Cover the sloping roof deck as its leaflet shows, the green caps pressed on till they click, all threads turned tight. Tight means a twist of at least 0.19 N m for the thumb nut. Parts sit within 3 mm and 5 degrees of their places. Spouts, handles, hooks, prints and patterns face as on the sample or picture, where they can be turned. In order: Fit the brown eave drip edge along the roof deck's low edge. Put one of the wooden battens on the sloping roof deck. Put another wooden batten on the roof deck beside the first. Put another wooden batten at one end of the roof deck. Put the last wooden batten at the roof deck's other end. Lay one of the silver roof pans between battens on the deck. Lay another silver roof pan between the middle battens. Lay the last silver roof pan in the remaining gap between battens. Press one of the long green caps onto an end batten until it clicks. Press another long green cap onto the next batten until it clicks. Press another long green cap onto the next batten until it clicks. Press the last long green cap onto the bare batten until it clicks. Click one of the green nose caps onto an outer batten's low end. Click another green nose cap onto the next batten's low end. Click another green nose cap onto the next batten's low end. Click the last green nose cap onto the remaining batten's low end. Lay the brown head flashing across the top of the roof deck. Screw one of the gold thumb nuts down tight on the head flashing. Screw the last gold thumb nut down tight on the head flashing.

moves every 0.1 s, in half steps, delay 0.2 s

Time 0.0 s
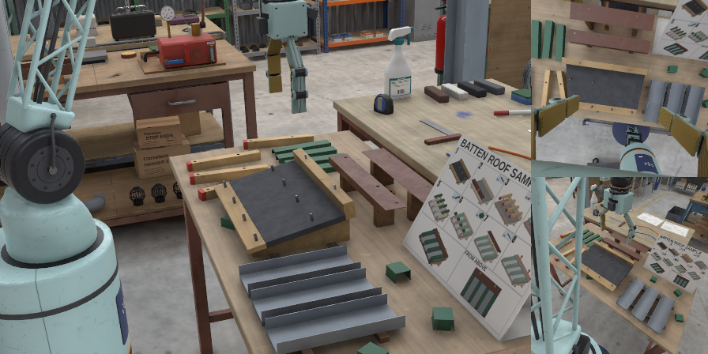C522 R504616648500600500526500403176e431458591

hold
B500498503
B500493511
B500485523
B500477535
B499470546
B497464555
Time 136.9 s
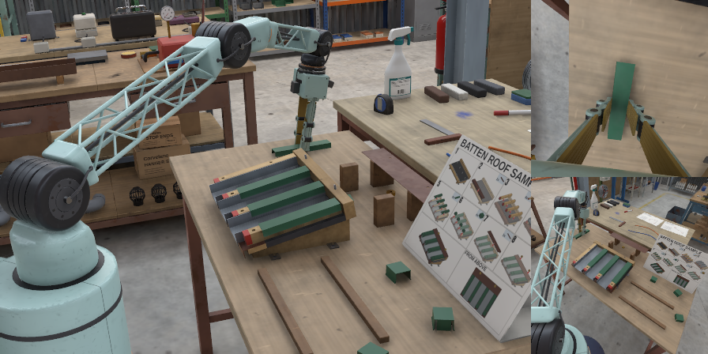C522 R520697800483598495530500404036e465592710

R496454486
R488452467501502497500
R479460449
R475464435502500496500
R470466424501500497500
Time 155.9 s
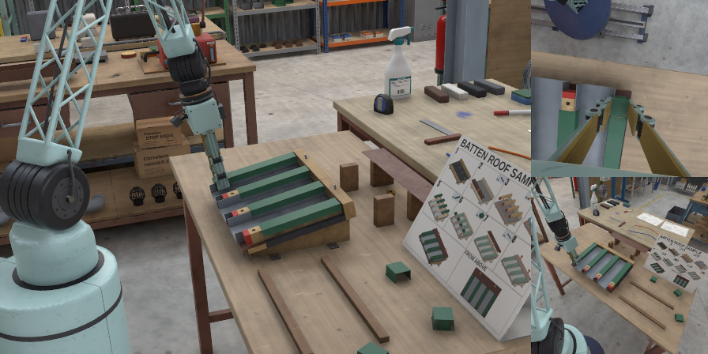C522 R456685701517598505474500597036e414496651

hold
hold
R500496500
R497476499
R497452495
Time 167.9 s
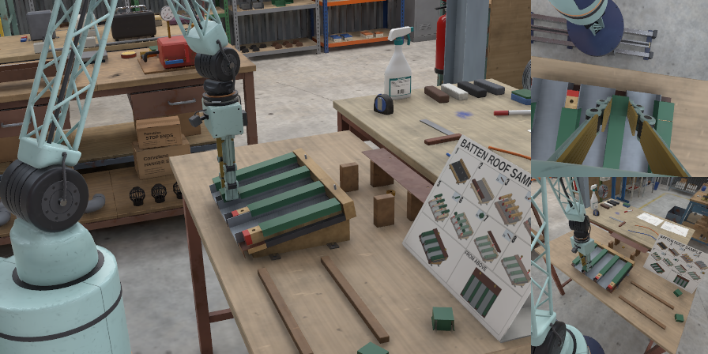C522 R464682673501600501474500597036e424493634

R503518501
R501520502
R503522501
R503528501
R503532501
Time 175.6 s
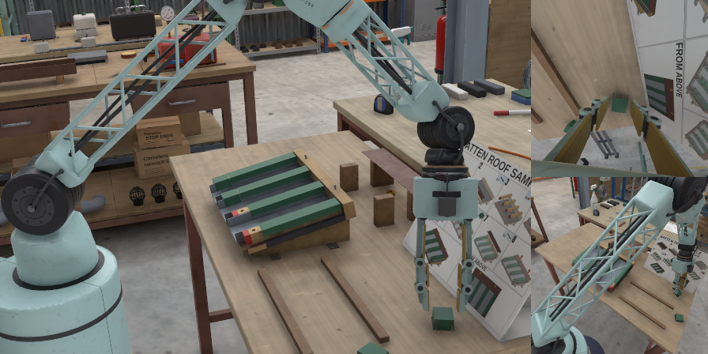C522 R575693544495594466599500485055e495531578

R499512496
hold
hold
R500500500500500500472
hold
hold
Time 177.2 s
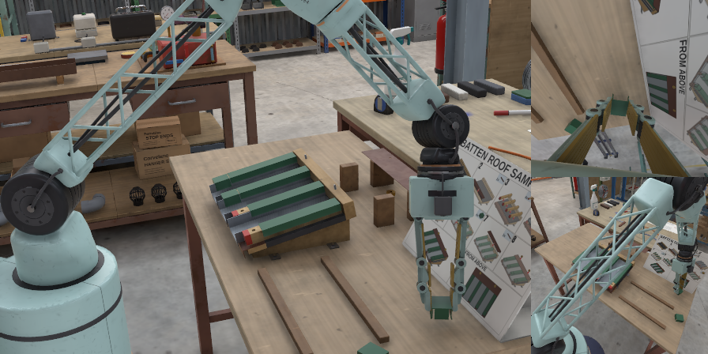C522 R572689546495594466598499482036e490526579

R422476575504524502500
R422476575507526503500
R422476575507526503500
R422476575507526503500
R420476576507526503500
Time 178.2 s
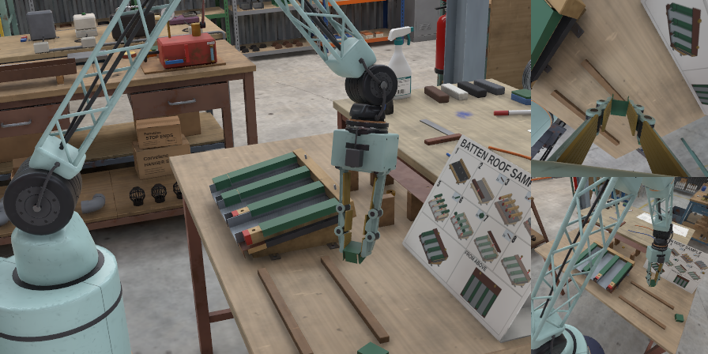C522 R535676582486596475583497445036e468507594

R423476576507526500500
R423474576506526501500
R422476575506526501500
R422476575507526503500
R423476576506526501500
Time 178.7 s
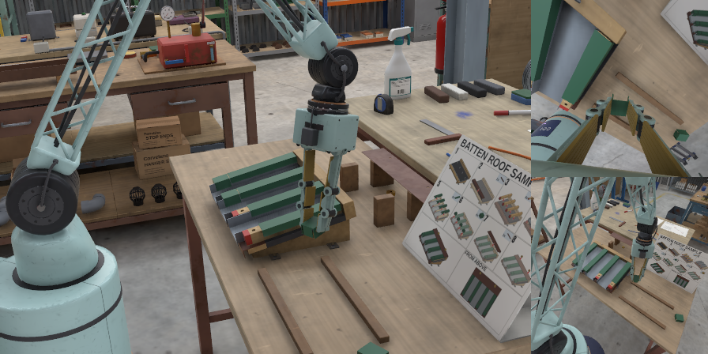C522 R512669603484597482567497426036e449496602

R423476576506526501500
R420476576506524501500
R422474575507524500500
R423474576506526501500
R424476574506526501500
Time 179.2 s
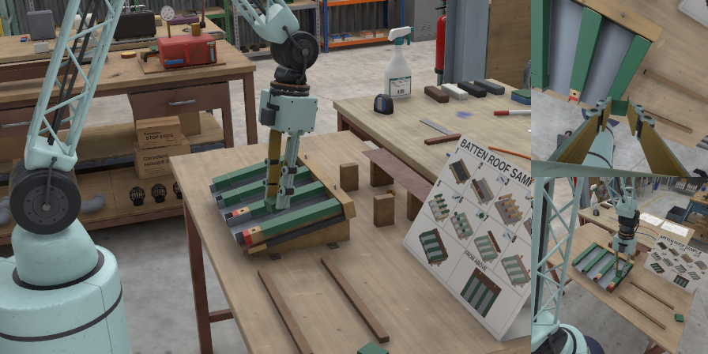C522 R494663621484598487551497414036e436490606

R436488566506528501500
R445502555507528500500
R458528549507518503500
R465552542505508504500
R484566530
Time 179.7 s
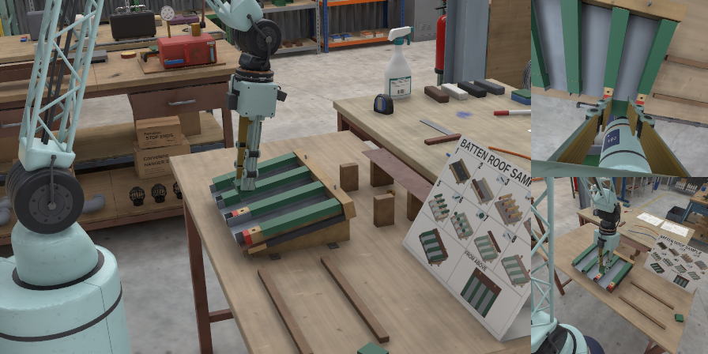C522 R476659639485599493529498404036e421485609

R495562515
R503548505
R503532501
R502514499
hold
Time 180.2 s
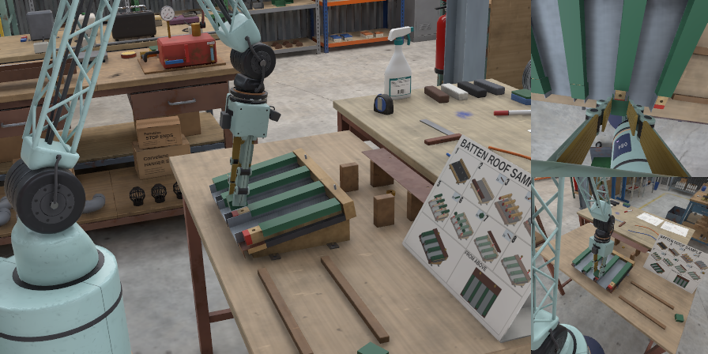C522 R471673645482598495526500403036e431491618

hold
R498506501499500498500
R499512503
R501514502
R503512501
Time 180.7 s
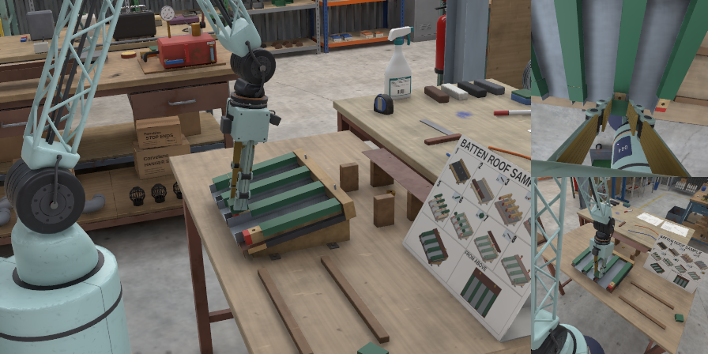C522 R471675645483598495526500403036e433491618

R503512501
R503510501
R500506500
hold
hold
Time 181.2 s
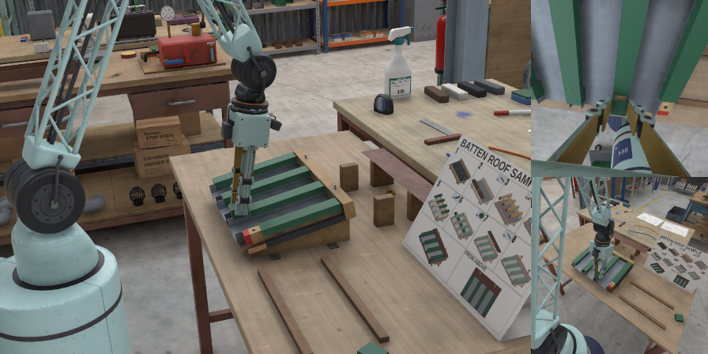C522 R472679646483598495526500403036e436493620

hold
R503508501
R506516501
R507520503
R506516501
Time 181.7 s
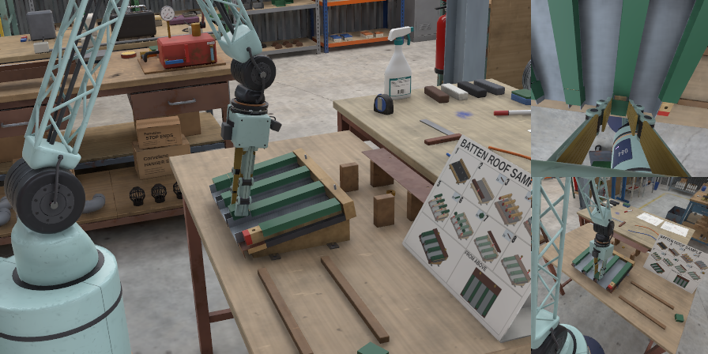C522 R472680646484599495526500403036e437494621

R503516501
R500518500
R500524500
R502530499
R502532499
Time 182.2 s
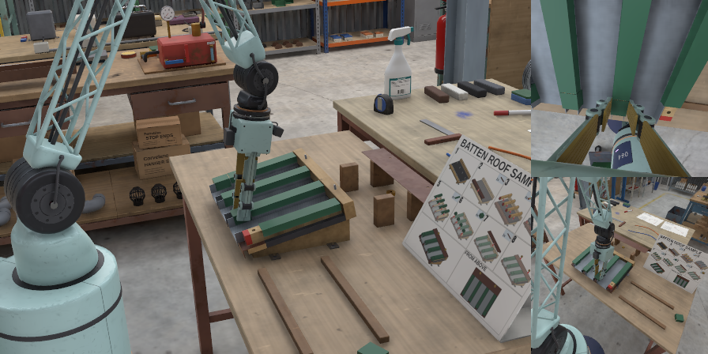C522 R473683646483599495526500403036e440495623

R502532499
hold
hold
R500522500
R500514500
R500504500
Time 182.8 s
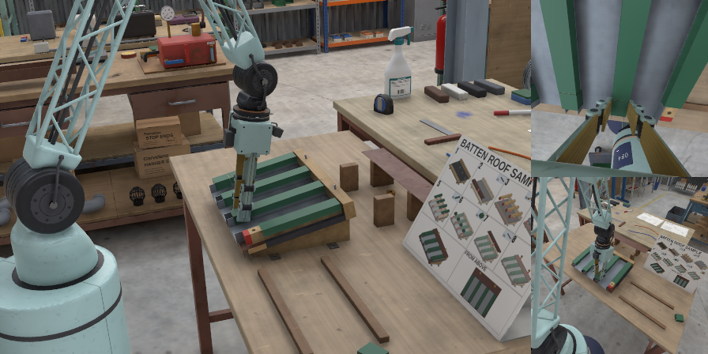C522 R473683646484599496526500403036e440495622

R500496500
R499492498
R499488498
R500492500
hold
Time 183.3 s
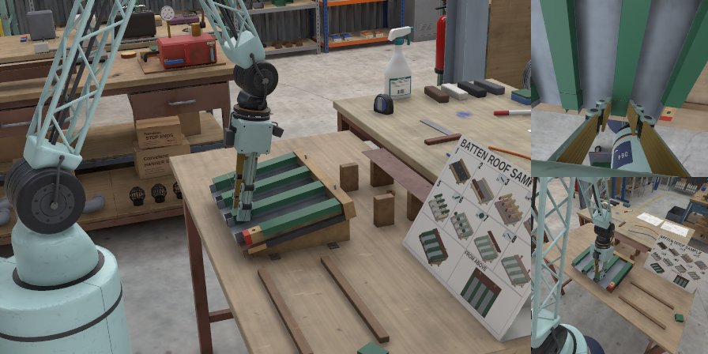C522 R473683646483598495526500403036e439495622

hold
hold
R500502500
R500506500
R503508501
R503506501499500498515
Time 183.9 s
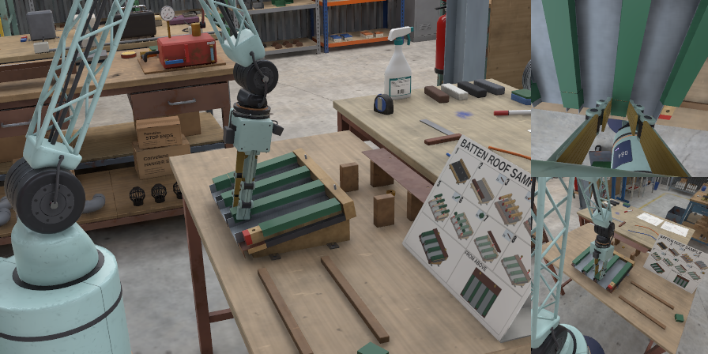C522 R473682646483598495526500403036e439495622

R500502500
hold
hold
R500496500
R503476501
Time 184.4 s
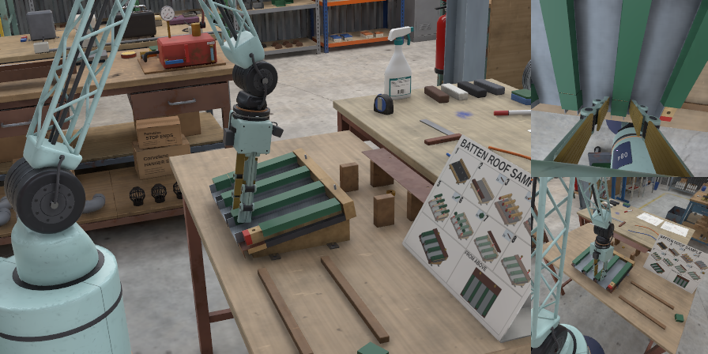C522 R473683646484599495526499403052e439495623

R504450499
R512426490
R520416475501500502503
R528434455499508503500
R533464438498516504500
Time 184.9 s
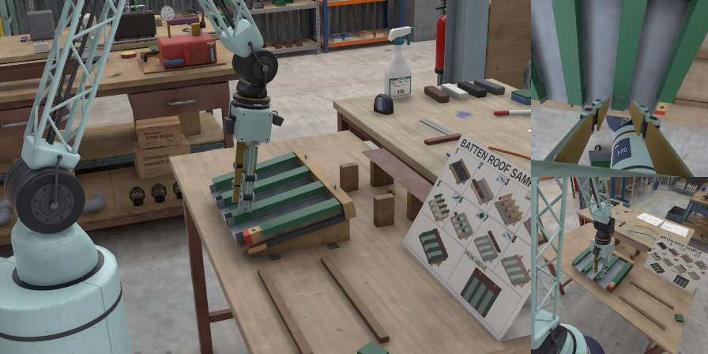C522 R475671645484599495526499403052e429489615

R543494419498522504500
R546508403499526506500
R549518396498526504500
R549520396495524503500
R547520396495522503500
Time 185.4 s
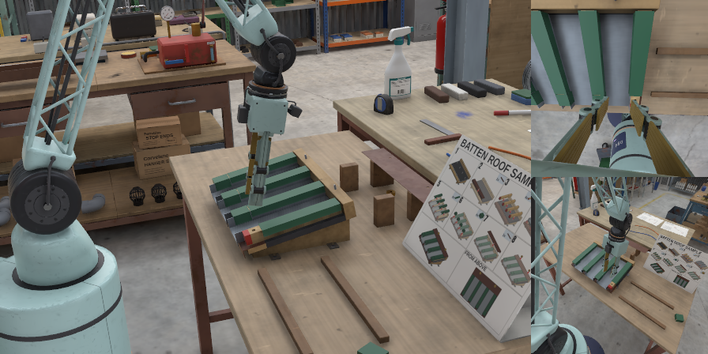C522 R484665628481598499511501401055e432488605

R548520395495522503500
R547520393497522502500
R548520395497522502500
R547520396495524503500
R549520396494524502500
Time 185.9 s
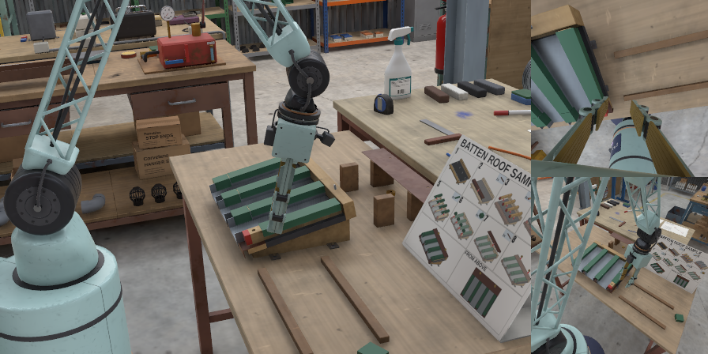C522 R496670601476597505490502401055e446493591

R549520396494522502500
R549520396496522501500
R549520396497522502500
R548518397497522502500
R550520398497522502500
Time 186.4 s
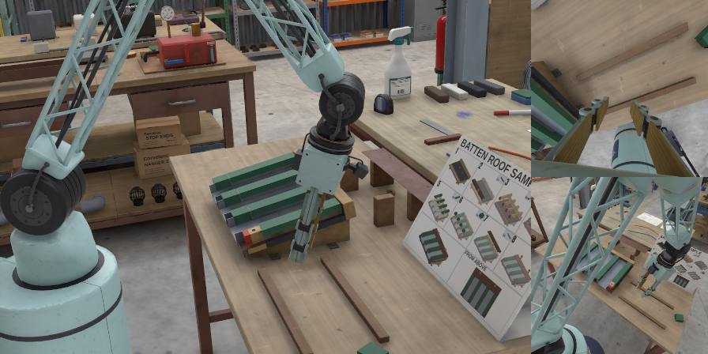C522 R510675571474596511466501406055e460502570

R549520396497524502500
R548522395498524501500
R548522395498522501500
R549520396498522501500
R550520398498524501500
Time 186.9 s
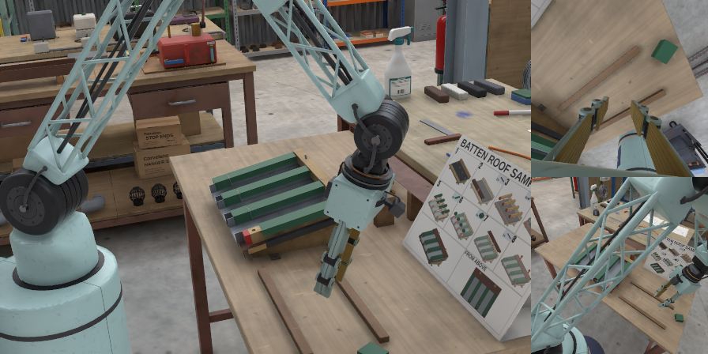C522 R523679544474595517447501415055e471513552

R547520400498522501500
R545520404498522501500
R538518416500518500500
R532514432499514498500
R522510453497510499500
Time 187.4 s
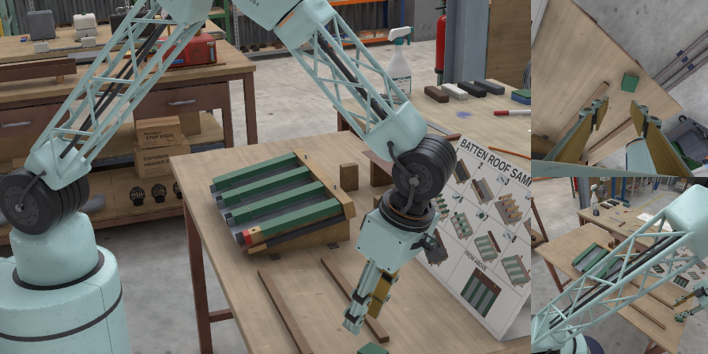C522 R534683521475594523432500426055e477523537

R514508470497508499500
R506506484
hold
hold
hold
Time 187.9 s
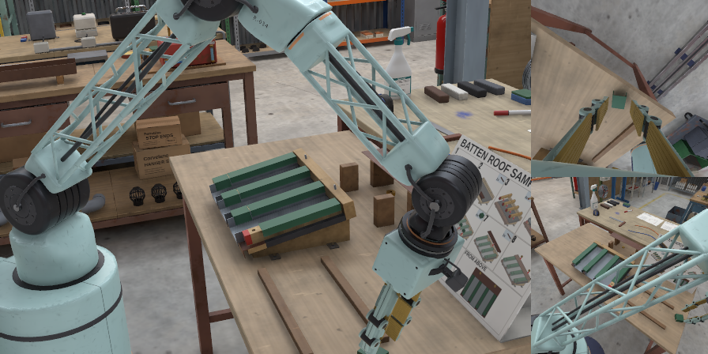C522 R539686509476594526426500433055e480529529

R497518507
R495534510
R493542512
R493538512499500498500
R494532509
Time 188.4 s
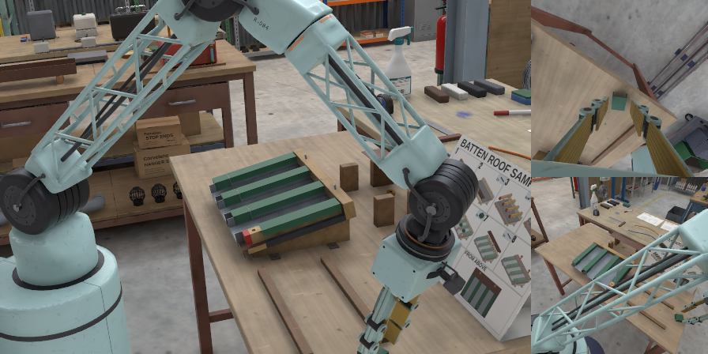C522 R539690510477594525426500433055e482531529

R494522506
R495512503
hold
hold
R502498499500500500472
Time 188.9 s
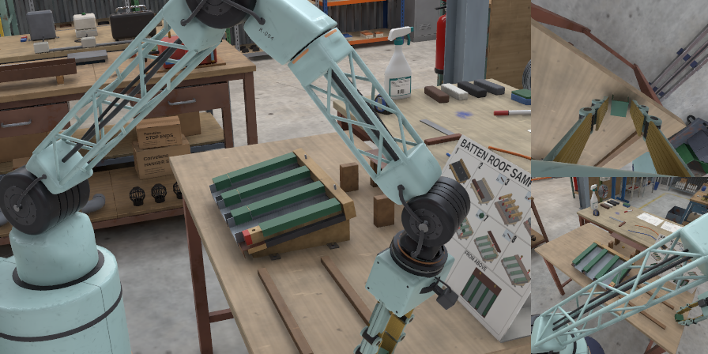C522 R537697512477594525426500433055e483532529

hold
R500500500
hold
hold
hold
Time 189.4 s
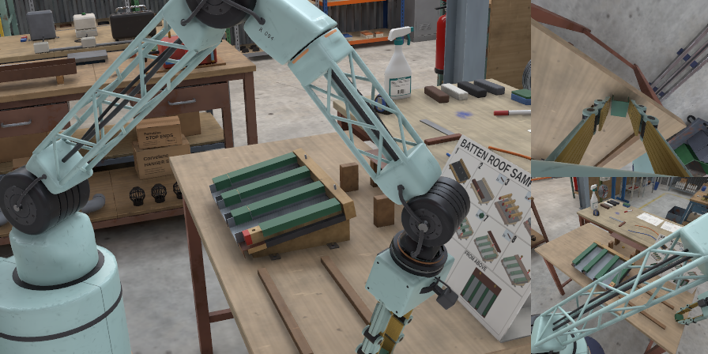C522 R537696512477594525426500433037e483532529

R500496500
R498476504
R495456510
R484456530499492498500
R472470552497484499500
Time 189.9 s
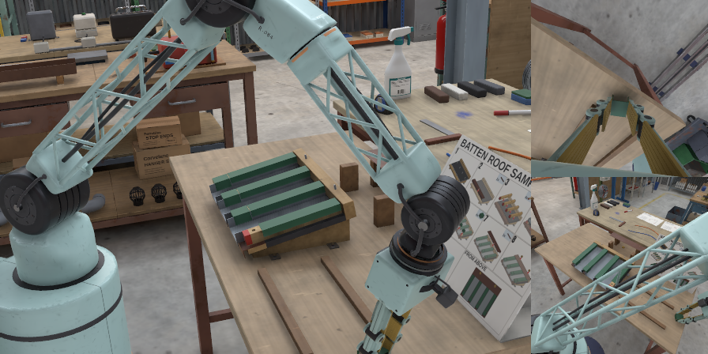C522 R537693513478594525426500433036e480529530

R458478575497476499500
R449480590497472499500
R445482598497470499500
R445482598499470498500
R442480598500470500500
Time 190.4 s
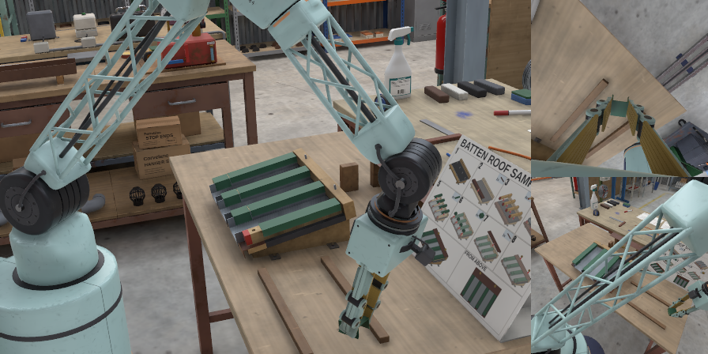C522 R529686528477595519437500422036e475519542

R444480597502472499500
R444480597502472499500
R442480598502470499500
R443482599502470499500
R446482600502472499500
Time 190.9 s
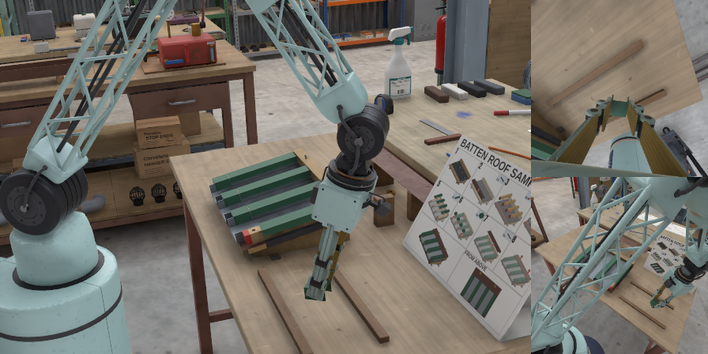C522 R512681556476597508464499407036e462504566

R446482600502472499500
R445482598503472498500
R445482598503472498500
R445482598504472499500
R446482600504472499500
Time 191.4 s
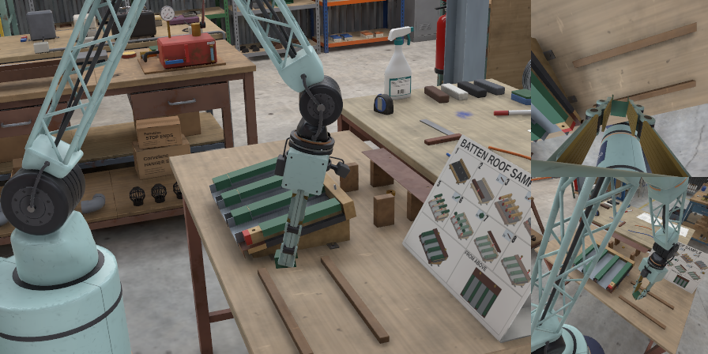C522 R499677580478598501488498401036e452496582

R447482599506472498500
R448484596506472498500
R449486590506474498500
R462496573507480500500
R476506551506486501500
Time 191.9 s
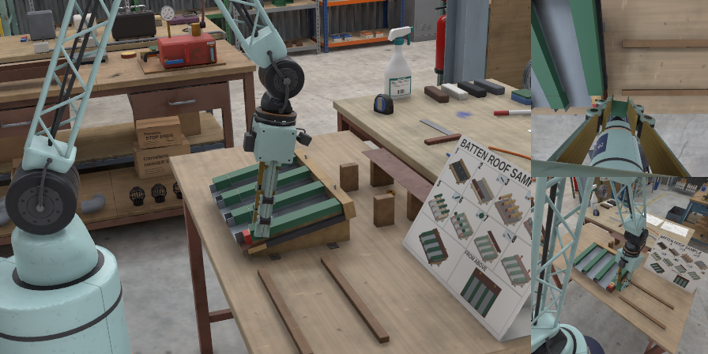C522 R484672606482598495515497401036e437490597

R492518529
R500522512504498502500
R504516502
R500506500
hold
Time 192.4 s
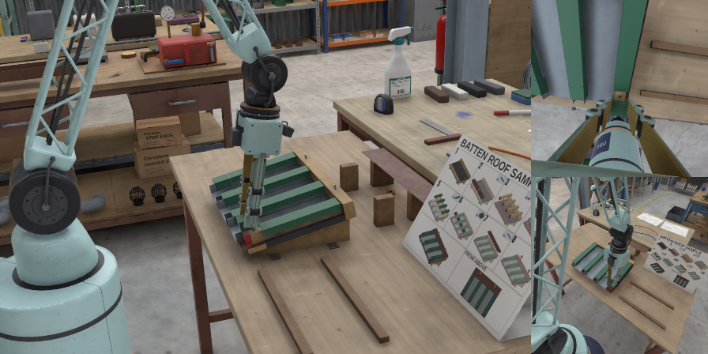C522 R479675617483598495526499404036e436490604

hold
R504506502
R507512503
R506514501
R503510501
